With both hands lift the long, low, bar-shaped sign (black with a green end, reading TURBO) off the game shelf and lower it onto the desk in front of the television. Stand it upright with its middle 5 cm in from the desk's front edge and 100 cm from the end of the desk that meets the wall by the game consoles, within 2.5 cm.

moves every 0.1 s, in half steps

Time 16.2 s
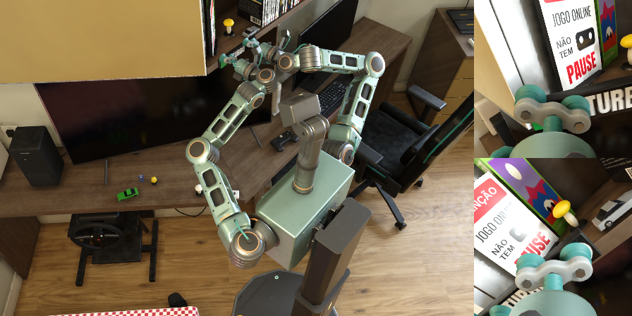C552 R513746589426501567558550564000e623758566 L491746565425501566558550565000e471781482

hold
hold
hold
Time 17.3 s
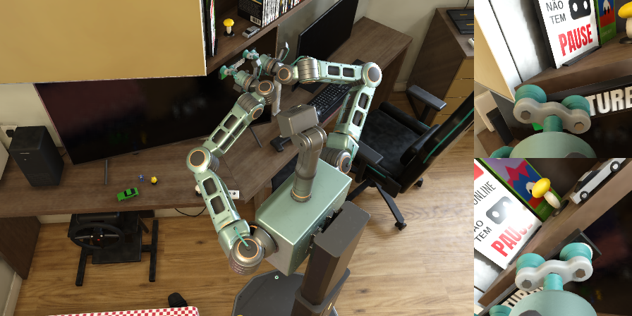C552 R513760589426501567558550564000e623770567 L491761565425501566558550565000e471793482

R498534499e503544502 L498536499e498532499
R498534499e504544500 L498536499e498532499
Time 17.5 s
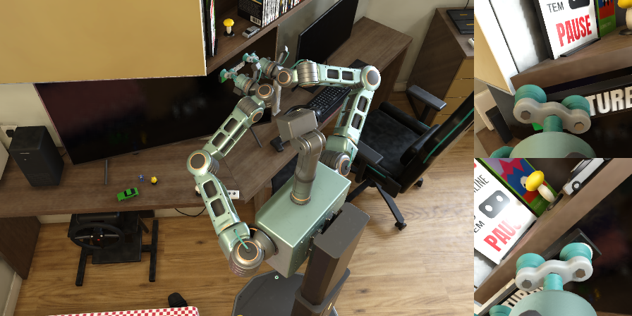C552 R513764589426501567558550564000e623774567 L491765565425501566558550565000e471797482

R498536499e504546500 L498538499e498536499
R497540501e503548502 L498542499e498538499
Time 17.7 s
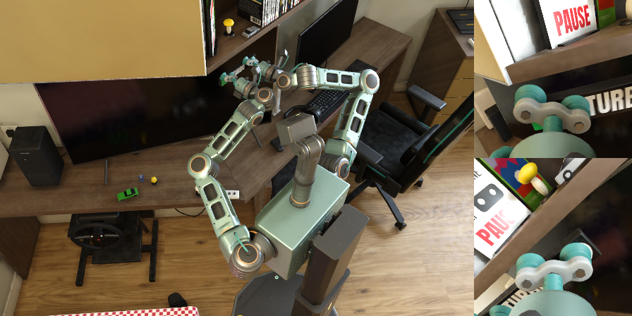C552 R513768589426501567558550564000e623778567 L491769565425501566558550565000e471802482

R499540502e505548503 L497542501e500538500
R500536500e506546501 L497538501e498534499
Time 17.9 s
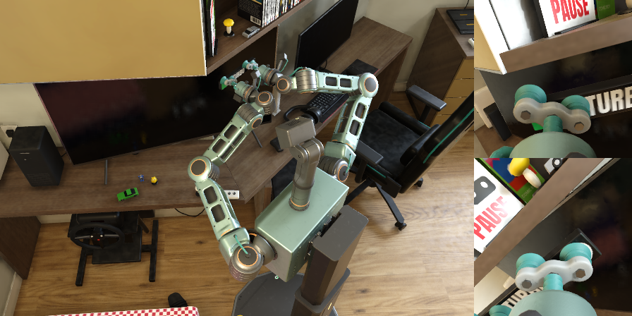C552 R513772589425501567558550564000e623783567 L491772565425501566558550565000e471806482

R498534499e504544500 L498536499e498534499
R498538499e504548500 L498540499e498536499
